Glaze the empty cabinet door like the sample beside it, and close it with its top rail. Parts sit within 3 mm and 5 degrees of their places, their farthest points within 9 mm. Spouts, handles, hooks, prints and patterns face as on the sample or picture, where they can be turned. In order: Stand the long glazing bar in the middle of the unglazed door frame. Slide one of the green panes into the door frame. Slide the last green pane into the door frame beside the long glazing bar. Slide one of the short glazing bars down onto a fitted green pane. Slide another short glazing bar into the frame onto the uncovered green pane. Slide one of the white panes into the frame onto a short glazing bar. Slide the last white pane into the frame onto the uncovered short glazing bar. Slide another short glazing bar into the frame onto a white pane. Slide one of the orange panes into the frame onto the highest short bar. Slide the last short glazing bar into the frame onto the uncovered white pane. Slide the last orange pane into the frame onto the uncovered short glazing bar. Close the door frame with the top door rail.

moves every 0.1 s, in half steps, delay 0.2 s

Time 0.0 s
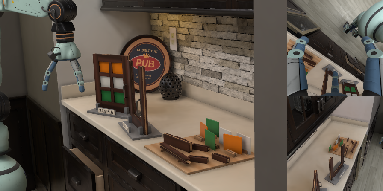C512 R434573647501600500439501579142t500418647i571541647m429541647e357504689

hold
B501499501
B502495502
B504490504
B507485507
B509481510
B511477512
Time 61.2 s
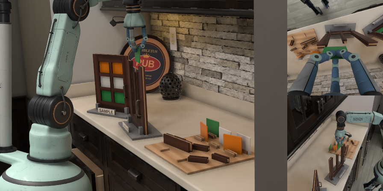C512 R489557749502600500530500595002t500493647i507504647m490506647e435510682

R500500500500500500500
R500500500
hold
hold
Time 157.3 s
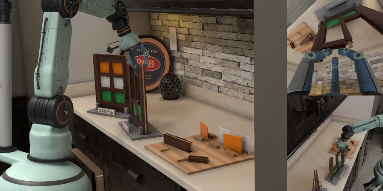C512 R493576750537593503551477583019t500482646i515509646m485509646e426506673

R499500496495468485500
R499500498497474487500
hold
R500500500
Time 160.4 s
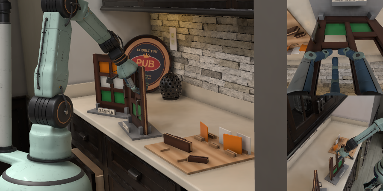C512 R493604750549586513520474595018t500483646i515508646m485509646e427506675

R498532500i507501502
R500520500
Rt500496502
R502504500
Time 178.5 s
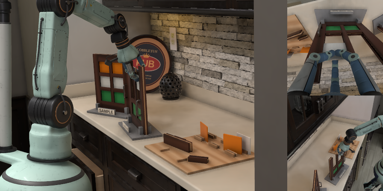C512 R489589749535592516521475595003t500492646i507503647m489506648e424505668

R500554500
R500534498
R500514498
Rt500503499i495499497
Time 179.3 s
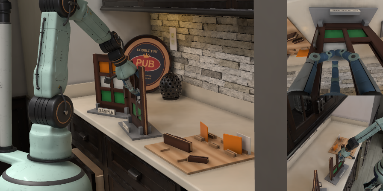C512 R489604749541589518519472594004t500491646i507503646m488507648e426505672

hold
R500500500
hold
hold
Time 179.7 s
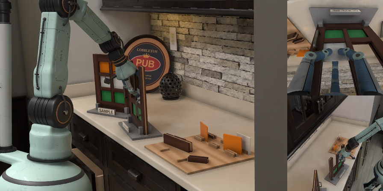C512 R489604749541589518519472594019t500483647i515509647m485509647e426505672

hold
R498478500
R490458498
R469460491
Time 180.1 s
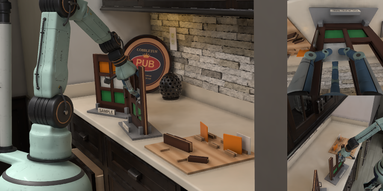C512 R489604749541589518519472594020t500482647i516509647m484509647e426505672

R446474485
R428484481
R424490480
R452496487
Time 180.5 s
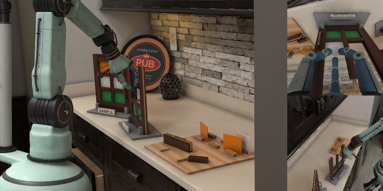C512 R480596746541589518519472594020t500482647i516509647m484509647e422504665

R483500494
R500502500
hold
hold
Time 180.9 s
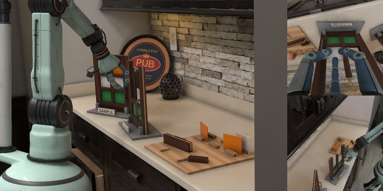C512 R472595744541589518519472594020t500482647i516509647m484509647e419503658

hold
hold
R515502460499498504500
R533504419496496507500
R545504402496498509500
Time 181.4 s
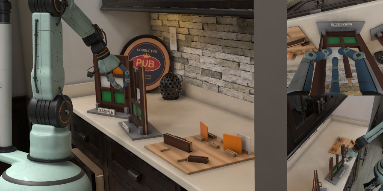C512 R472596743541590518519472594020t500482647i516509647m484509647e419503659

R553508406496498509500
R562514412494498507500
R569516415494498507500
R572518418494498509500
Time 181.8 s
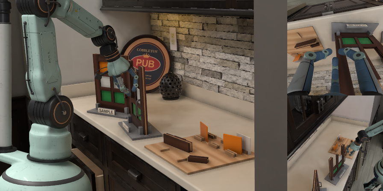C512 R483597723534593517518476595020t500482647i516509647m484509647e411503651

R577520424494498509500
R580522428494496509500
R586524430494496509500
R587526434492498506500
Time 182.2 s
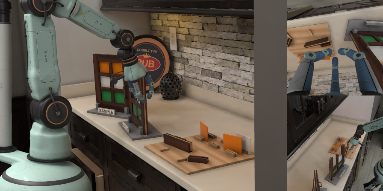C512 R498601705527595514518481596020t500482647i516509647m484509647e411503658

R591526437492498506500
R592526439494498509500
R593526444494498507500
R594526448494496507500
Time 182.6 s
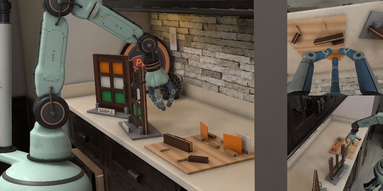C512 R517607691521597511517486598020t500482647i516509647m484509647e427505666

R596526448494496509500
R597526453494498507500
R599526455494498507500
R600524458494498507500
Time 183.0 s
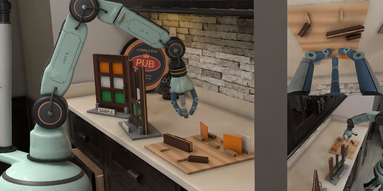C512 R537612679514599508515490598020t500482647i516509647m484509647e449511668

R602524460494498507500
R603524462494496507500
R603524464496496507500
R601522470496498507500
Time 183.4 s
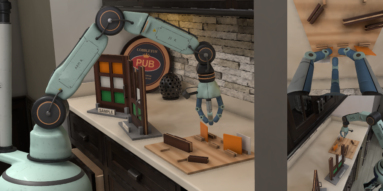C512 R559617669507600504513495599020t500482647i516509647m484509647e470523666

R596518475495498505500
R578512483495498503500
R558508487498498501500
R534504494
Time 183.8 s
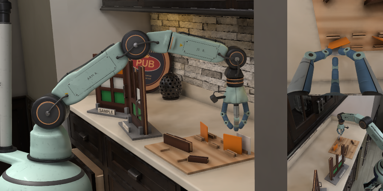C512 R580622663501600501512499599020t500482647i516509647m484509647e491544662

hold
hold
R500498500500500500500
hold
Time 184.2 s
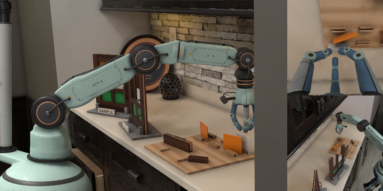C512 R585623662500600500511500599020t500482647i516509647m484509647e499557660

hold
hold
hold
R502516500
R506532501
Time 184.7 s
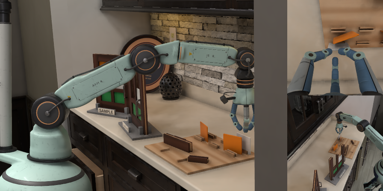C512 R586623661500600500511500599020t500482647i516509647m484509647e499557660

R504534501
R502530500
R500528500
R500526500
